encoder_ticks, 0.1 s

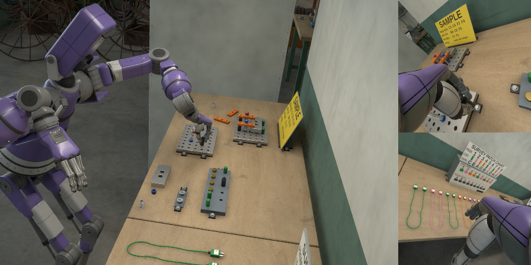R joints 143 93 -76 124 -98 102 -132, 375 -406 319, 0 0 -100, 92 -38 0, 96, tips 15 -12 123, 21 106 124, 4 106 125, -13 107 122. L joints 133 48 -117 104 63 -88 116, 549 287 109, 0 0 -100, -53 -85 0, 9, tips 15 -34 124, 24 -57 125, 6 -60 125, -10 -42 56. Torso joints 427. Base. Camera 939 -1139 954, -24 84 -48, 95 31 7
3680,3103,1182,3458,937,3203,548,96,15,-12,123,21,106,124,4,106,125,-13,107,122,3562,2595,712,3231,2765,1048,3367,9,15,-34,124,24,-57,125,6,-60,125,-10,-42,56,427,0,0,2048

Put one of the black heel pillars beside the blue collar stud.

3684,3103,1181,3457,937,3205,548,96,15,-12,123,21,106,124,4,106,125,-13,107,122,3598,2669,698,3299,2790,975,3438,0,17,-50,119,22,-48,122,6,-53,122,-10,-43,55,427,0,0,2048
